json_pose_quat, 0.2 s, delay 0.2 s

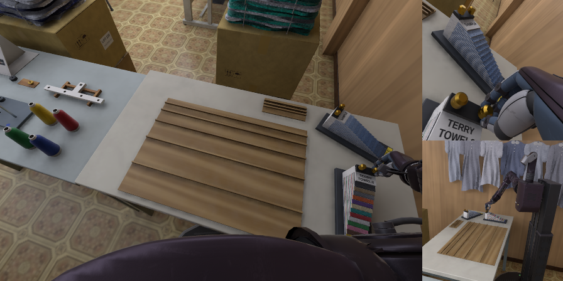R 299 -519 880, 3 -1 -100, 82 -57 3, 0, tips 10 26 103, 20 45 105, 4 31 101, -8 36 47, -18 35 43. Base. Head -3 60. Camera 113 -4 1428, 50 -3 -87, -5 -100 0
{"arm": {"position": [0.299, -0.519, 0.880], "rotation": [0.012, 0.885, 0.466, 0.008], "gripper": 0.000, "thumb": [0.010, 0.026, 0.103], "index": [0.020, 0.045, 0.105], "middle": [0.004, 0.031, 0.101], "ring": [-0.008, 0.036, 0.047], "little": [-0.018, 0.035, 0.043]}, "base": [0.000, 0.000, 0.000], "head": [-0.052, 1.052]}

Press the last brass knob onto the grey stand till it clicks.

{"arm": {"position": [0.300, -0.520, 0.883], "rotation": [0.011, 0.885, 0.466, 0.007], "thumb": [0.019, 0.057, 0.088], "index": [0.015, 0.024, 0.093], "middle": [0.003, 0.024, 0.095], "ring": [-0.008, 0.037, 0.047], "little": [-0.018, 0.034, 0.043]}}
